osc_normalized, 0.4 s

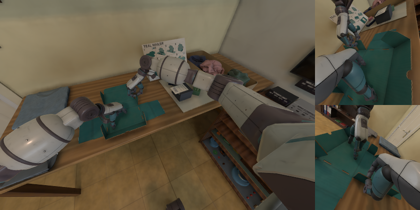R 792 -124 51, 0 1 -100, 5 100 0, 0, tips 24 45 133, 28 66 135, 9 54 91. L 662 30 20, -1 0 -100, -66 75 0, 75, tips 21 7 153, 20 -122 155, 9 -55 86. Base. Camera 214 -33 593, 60 -27 -75, -42 -91 0

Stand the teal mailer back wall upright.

[-0.083, 0.010, 0.054, -0.004, -0.122, 0.002, 1.00, 0.007, 0.018, -0.010, 0.007, -0.021, -0.009, 0.000, 0.002, -0.021, 0.000, 0.000, 0.000, 0.000, 0.000, 0.000, -0.01, 0.000, -0.014, 0.002, 0.000, 0.007, 0.002, 0.000, 0.000, -0.014, 0.000, 0.000, 0.000]
